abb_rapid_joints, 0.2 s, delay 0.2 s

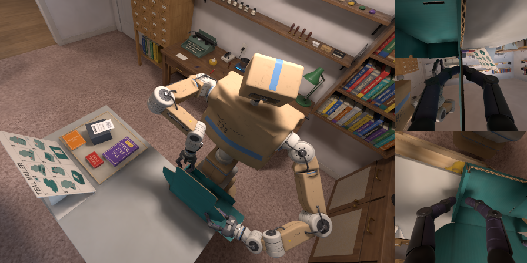R joints 105 5 -113 123 -66 -9 100, 309 -100 1003, 19 4 -98, -26 97 -1, 16, tips 0 -17 145, 0 16 145. L joints 44 51 -60 92 -40 30 -54, 402 139 1020, 12 -93 -35, 99 11 5, 0, tips 0 6 144, 0 -7 145. Torso joints 612. Base. Camera 677 128 1932, -53 -30 -79, -64 75 15
T_ROB_R: MoveAbsJ [105.5,5.4,-113.1,123.0,-66.5,-9.3,100.1], vmax, fine, tool0;
T_ROB_R: g_MoveTo 16.1;
T_ROB_R: Set_thumb [0.0,-17.1,144.9];
T_ROB_R: Set_index [0.0,15.5,145.3];
T_ROB_L: MoveAbsJ [43.7,51.2,-59.7,91.8,-40.0,29.6,-54.0], vmax, fine, tool0;
T_ROB_L: g_MoveTo 0.0;
T_ROB_L: Set_thumb [0.0,5.8,144.4];
T_ROB_L: Set_index [0.0,-7.0,145.1];
Set_torso [611.9];
Set_base [0.0,0.0,0.0];

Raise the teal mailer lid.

T_ROB_R: MoveAbsJ [103.5,19.0,-114.2,128.2,-56.2,-16.2,56.5], vmax, fine, tool0;
T_ROB_R: g_MoveTo 5.4;
T_ROB_R: Set_thumb [0.0,-13.7,146.5];
T_ROB_R: Set_index [0.0,11.4,146.8];
T_ROB_L: MoveAbsJ [43.4,51.0,-60.1,91.3,-40.2,29.2,-54.4], vmax, fine, tool0;
T_ROB_L: Set_thumb [0.0,-17.7,129.6];
T_ROB_L: Set_index [0.0,27.0,122.1];
Set_base [0.0,-0.1,0.0];
